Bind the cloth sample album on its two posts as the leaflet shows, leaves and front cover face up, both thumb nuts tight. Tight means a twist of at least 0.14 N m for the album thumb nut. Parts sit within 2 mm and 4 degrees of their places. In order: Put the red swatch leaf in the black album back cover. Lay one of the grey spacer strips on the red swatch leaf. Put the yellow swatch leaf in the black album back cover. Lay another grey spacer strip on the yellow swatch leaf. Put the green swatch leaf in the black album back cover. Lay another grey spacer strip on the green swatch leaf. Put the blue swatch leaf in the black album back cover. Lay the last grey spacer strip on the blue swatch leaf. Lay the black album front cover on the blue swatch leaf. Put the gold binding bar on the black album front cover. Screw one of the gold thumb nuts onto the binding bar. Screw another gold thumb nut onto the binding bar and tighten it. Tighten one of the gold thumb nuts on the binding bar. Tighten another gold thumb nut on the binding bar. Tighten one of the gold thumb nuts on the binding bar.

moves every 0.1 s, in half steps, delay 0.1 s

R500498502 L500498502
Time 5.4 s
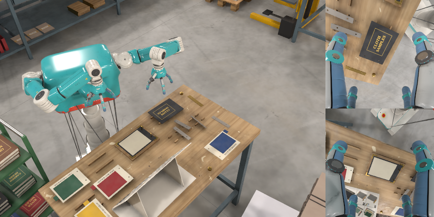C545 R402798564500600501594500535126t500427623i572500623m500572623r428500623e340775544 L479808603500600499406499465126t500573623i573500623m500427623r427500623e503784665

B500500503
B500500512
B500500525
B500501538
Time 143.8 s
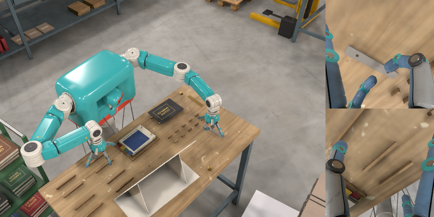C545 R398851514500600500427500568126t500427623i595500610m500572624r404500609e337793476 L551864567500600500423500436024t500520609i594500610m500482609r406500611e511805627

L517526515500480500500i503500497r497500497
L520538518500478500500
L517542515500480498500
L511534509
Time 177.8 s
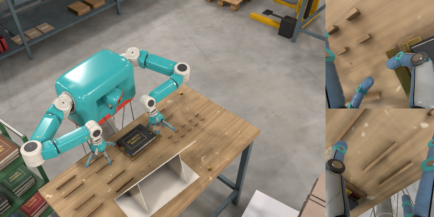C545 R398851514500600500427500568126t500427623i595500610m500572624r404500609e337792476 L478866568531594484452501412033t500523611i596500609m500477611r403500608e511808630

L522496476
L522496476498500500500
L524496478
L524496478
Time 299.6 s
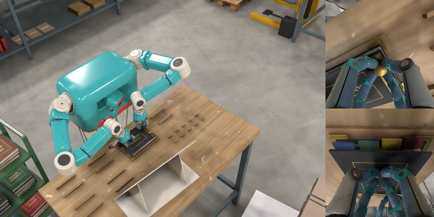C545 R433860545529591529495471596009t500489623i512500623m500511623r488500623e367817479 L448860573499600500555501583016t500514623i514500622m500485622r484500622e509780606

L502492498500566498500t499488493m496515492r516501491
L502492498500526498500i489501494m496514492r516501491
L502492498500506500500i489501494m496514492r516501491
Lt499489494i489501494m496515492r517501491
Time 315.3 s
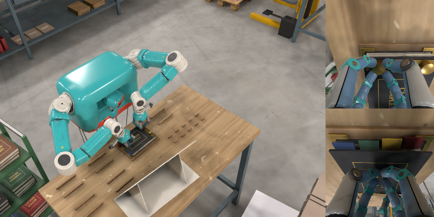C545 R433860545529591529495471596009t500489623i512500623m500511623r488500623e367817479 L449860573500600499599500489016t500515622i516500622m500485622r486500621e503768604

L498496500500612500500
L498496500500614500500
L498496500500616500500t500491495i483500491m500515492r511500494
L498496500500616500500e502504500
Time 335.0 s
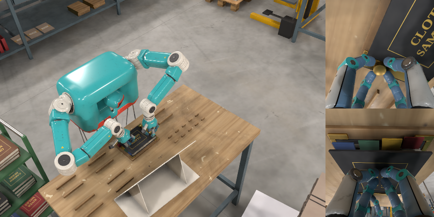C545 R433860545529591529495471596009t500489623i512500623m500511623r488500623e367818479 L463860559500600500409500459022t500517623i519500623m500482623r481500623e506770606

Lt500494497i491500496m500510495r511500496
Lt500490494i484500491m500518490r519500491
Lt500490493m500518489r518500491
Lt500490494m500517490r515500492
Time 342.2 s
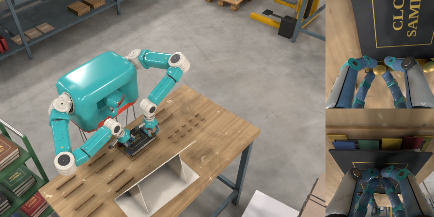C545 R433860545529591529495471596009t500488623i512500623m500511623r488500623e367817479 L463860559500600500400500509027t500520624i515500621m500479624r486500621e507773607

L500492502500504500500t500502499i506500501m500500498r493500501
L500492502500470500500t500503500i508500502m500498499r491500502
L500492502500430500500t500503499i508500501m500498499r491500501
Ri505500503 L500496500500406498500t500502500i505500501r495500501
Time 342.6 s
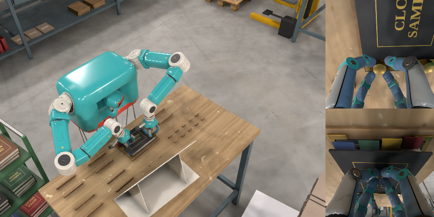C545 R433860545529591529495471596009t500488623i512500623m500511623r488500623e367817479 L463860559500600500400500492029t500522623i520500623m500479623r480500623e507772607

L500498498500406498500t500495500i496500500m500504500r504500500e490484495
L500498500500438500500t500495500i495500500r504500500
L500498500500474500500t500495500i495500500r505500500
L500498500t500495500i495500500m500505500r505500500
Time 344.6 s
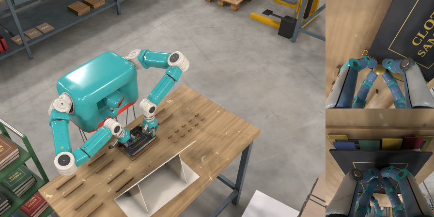C545 R433860545529591529495471596009t500489623i512500623m500511623r488500623e367817479 L463860559500600500409500458015t500515622i515500622m500486621r486500621e506771606

hold
hold
hold
Rt500494503
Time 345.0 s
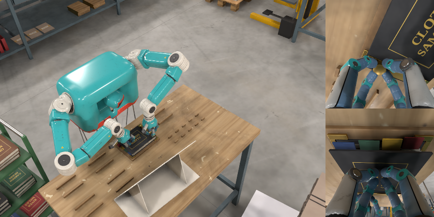C545 R433860545529591529495471596010t500488623i512500623m500511623r488500623e367817479 L463860559500600500409500458015t500515622i515500622m500486621r486500621e506771606

hold
L500494502
hold
hold
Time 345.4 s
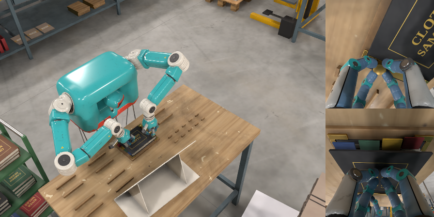C545 R433860545529591529495471596009t500489623i512500623m500511623r488500623e367817479 L463860559500600500409500458015t500515622i515500622m500486621r486500622e506771606

L500496502500524500500
L500496502500542502500
L500494502500534502500
L500494502500516500500
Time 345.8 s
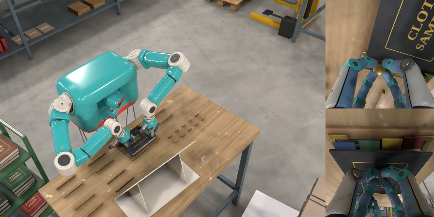C545 R433860545529591529495471596009t500489623i512500623m500511623r488500623e367817479 L463860559499600500403499475015t500515622i515500622m500486621r486500621e507772607

hold
hold
L500496500500532500500e498496498
L500496500500558500500
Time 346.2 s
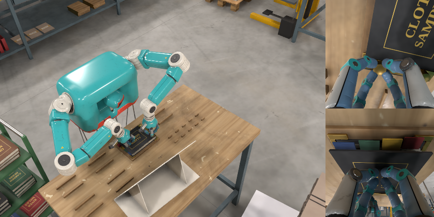C545 R433860545529591529495471596009t500489623i512500623m500511623r488500623e367817479 L463860559500600500402500481015t500515622i515500622m500486621r486500621e507772607

L500496502500546500500
L500496502500522500500
hold
Rt500494503
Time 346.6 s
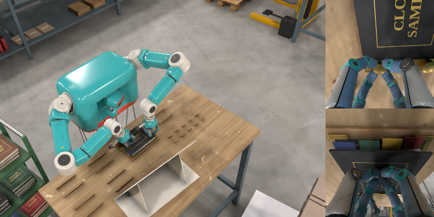C545 R433860545529591529495471596009t500489623i512500623m500511623r488500623e367817479 L463860559500600500400500508015t500515622i515500622m500486621r486500622e507772607

hold
hold
L500496500500510500500t500478485i471501478r528501480
L500496500500518500500i471501478r528501481
Ri505500502 L500496500500514500500i471501478r528501480
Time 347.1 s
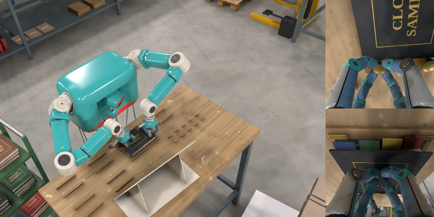C545 R433860545529591529495471596009t500489623i512500623m500511623r488500623e367817479 L463860559500600500401500512015t500514622i514500622m500486621r486500622e507772607

Li471501479r528501481
Li471501479r528501481
Li471501479r528501481
Li471501479r528501481
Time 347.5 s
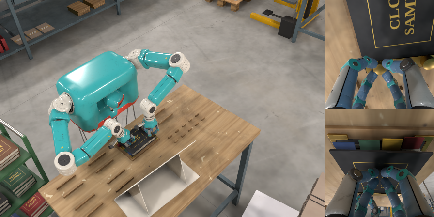C545 R433860545529591529495471596009t500489623i512500623m500511623r488500623e367817479 L463860559500600500401500516015t500514622i514500622m500486621r486500622e507773607

Li471501479r528501481
Lt500483489i477501485m500522486r522501486
Lt500494497i491500496m500508496r508500496
Lt500501500i501500500m500499500r499500500
L500496502500502500500t500502500i502500500m500498500r498500500
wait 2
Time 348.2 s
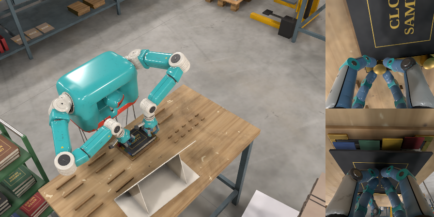C545 R433860545529591529495471596009t500489623i512500623m500511623r488500623e367817479 L463860559500600500401500516020t500517622i517500622m500483622r483500622e507773607

L498496500500494500500
L498486500500456500500
L498478500500416500500t500498501i502500501m500501501r502500501
L498482502500394500500t500497501m500497501r508500501e490472503
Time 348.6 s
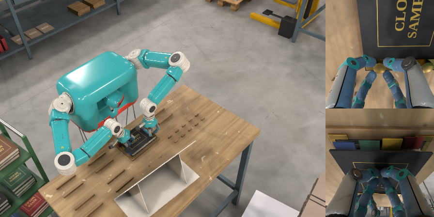C545 R433860545529591529495471596009t500489623i512500623m500511623r488500623e367817479 L463859559500600500400500495020t500517622i517500622m500483622r483500622e507772607

L500490502500396500500t500497501r504500501
L500496500500430498500t500495500m500497501r505500500
L500498500500470500500t500495500r504500500
Lt500495497i493500497m500507497r508500496
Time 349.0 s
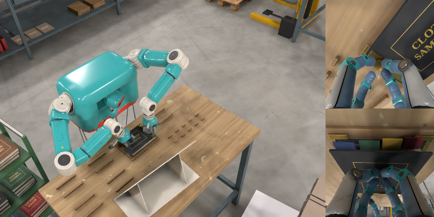C545 R433860545529591529495471596009t500489623i512500623m500511623r488500623e367817479 L463857559500600500421500439019t500512623i519500623m500480623r488500623e505768607

L500500500500500500500t500487492i479500489m500522489r520500487
L500502500t500499500i496500500m500506500r500500501
L500504500i501500503m500499503r496500503
L500506500i504500504m500497504
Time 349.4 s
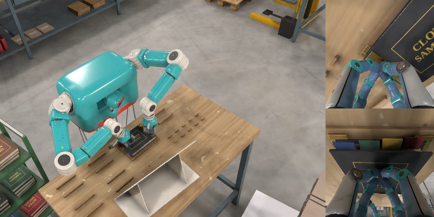C545 R433860545529591529495471596009t500489623i512500623m500511623r488500623e367817479 L463858559500600499422500438005t500508621i510500620m500490620r494500621e505768607

L498510502i499500502m500502501
L498512502t500499500i498500499m500503499r501500500
Lt500491495i485500492m500515492r512500493
Lt500492496i487500492m500514493r511500494
Lt500491495i485500491m500515492r512500493
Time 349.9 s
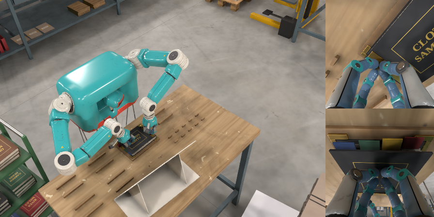C545 R433860545529591529495471596009t500489623i512500623m500511623r488500623e367817479 L463858559500600499422499438007t500508622i512500623m500488622r495500621e505768607

Lt500490495i484500490m500516491r511500493
Rt500494502 Lt500493496i488500493m500512494r508500495
Lt500497499i493500497m500504498r502500499
L498508502m500504498
L498504502
Rt500494503 L498498502
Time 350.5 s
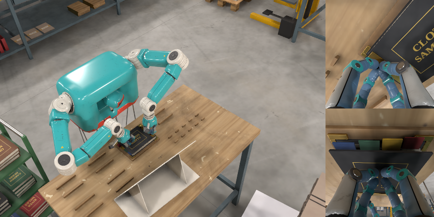C545 R433860545529591529495471596009t500489623i512500623m500511623r488500623e367817479 L463858559500600499422499438004t500508622i512500623m500491621r496500621e505768607

L498494502
Lt500499499i496500497m500502499r501500499
Ri504500503 Lt500502500i502500500m500499501r495500501
Lt500505501i505500502m500496502r492500502
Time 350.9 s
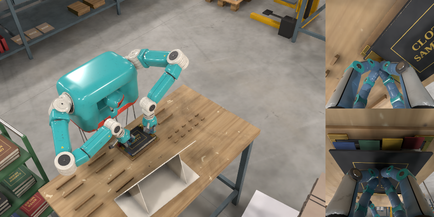C545 R433860545529591529495471596009t500489623i512500623m500511623r488500623e367817479 L463857559500600500422500438005t500509622i508500621m500490621r495500621e505768607

Lr492500502
hold
hold
Ri505500502 Lr499500500
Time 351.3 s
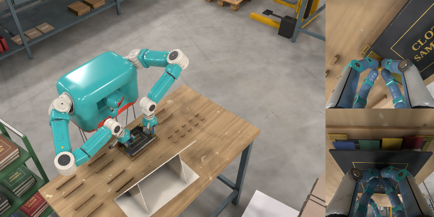C545 R433860545529591529495471596009t500488623i511500623m500511623r488500623e367817479 L463857559500600500422500438013t500513623i513500623m500487623r487500623e505768607

Li501500500
L500502500
L500506500
L500508500
Ri506500502 L500508502
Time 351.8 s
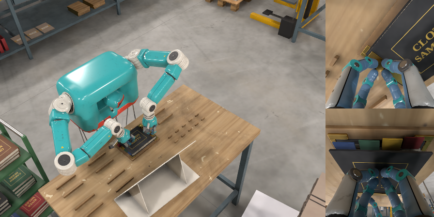C545 R433860545529591529495471596009t500488623i511500623m500511623r488500623e367817479 L463858559500600499422500438013t500513623i513500623m500487623r487500623e505768607

L500510502
L500512500
Rt500495503 Li501500501m500499501
hold
Li501500502m500499502r500500501
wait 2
L500512502500532502500
Rt500494502 L500514502500560502500i502500502
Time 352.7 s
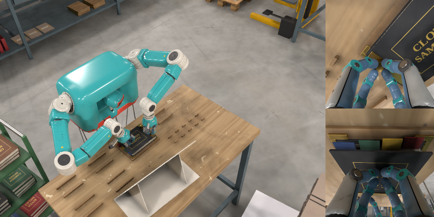C545 R433860545529591529495471596009t500489623i512500623m500511623r488500623e367817479 L463858559500600499420500440013t500513623i513500623m500487623r487500623e505768607

Ri505500502 L500514500502550500500
L498512500502524500500m500498502
hold
Li503500502
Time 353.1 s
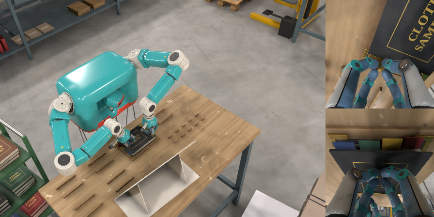C545 R433860545529591529495471596009t500489623i512500623m500511623r488500623e367817479 L463858559501600499406501465013t500514623i512500623m500487623r486500624e506770607

Lm500497501r501500499
hold
Rt500494503
Li504500503
L498506502r502500500
L498500502i505500503
L498496502m500501500r503500499
L498494500500482502500t500508499i513500501m500494499r494500499e496492500
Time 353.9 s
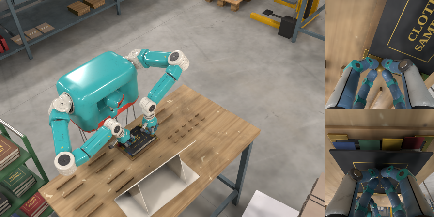C545 R433860545529591529495471596009t500489623i512500623m500511623r488500623e367817479 L463858559501600499406500465015t500514623i512500623m500485624r486500624e506770607

L502494498500444500500t500511500i518500501m500491500r490500500
L504496496500432500500t500509500i511500499m500492499
L502498498500456500500i503500499m500495500
L500498500500484500500t500501500i498500499r497500500
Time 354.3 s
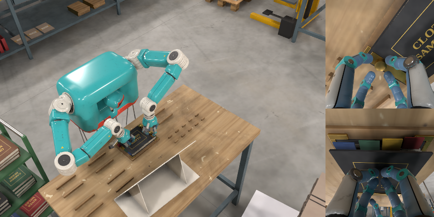C545 R433860545529591529495471596009t500489623i512500623m500511623r488500623e367818479 L463858559500600500421500438031t500523623i526500624m500479623r479500623e505768607

L500502500i497500499
L500506500500500500500
Rt500493503i504500503 L500508500
L500506502t500492500i492500500m500505500r505500500
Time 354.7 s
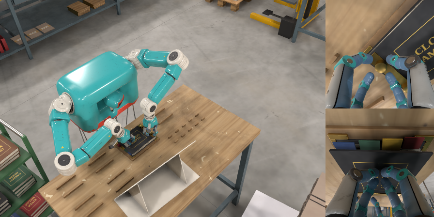C545 R433860545529591529495471596009t500489623i512500623m500511623r488500623e367817479 L463859559500600500426500432033t500524623i524500623m500477623r477500623e505768607

Lt500490500i490500500r510500500
L500500500t500495500i495500500m500505500r505500500
Lt500496500i495500500m500506500r505500500
Ri505500502 L500498500t500499499i499500499m500504499r502500499
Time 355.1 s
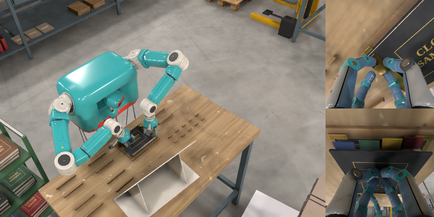C545 R433860545529591529495471596009t500489623i511500624m500511623r488500623e367817479 L463860559500600500426500433022t500517624i517500623m500481623r481500624e505769606

Lt500493497i491500496m500508496r511500495
Lt500489495i486500493m500513493r517500492
Ri506500502 Lt500488494i485500492m500515492r519500491
Li487500493m500513493r518500491
